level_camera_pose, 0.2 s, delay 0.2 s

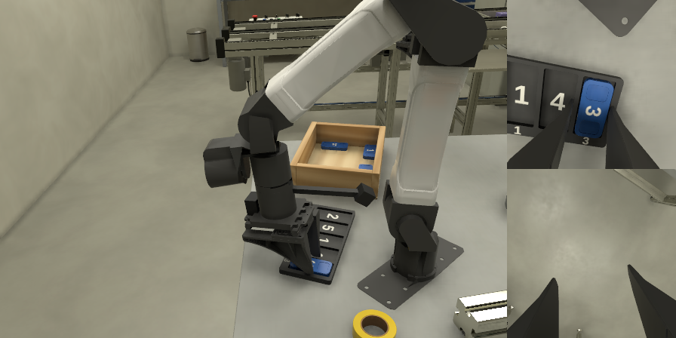R 480 352 1165, -2 100 1, -80 -1 -60, 75. L 67 457 534, 11 99 -4, -38 0 -92, 39. Camera 1329, -3 47 88, 100 6 0
R620588541498600501420499440075 L517614383511599496462500408039

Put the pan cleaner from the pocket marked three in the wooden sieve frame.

L517614383512599495462500408026
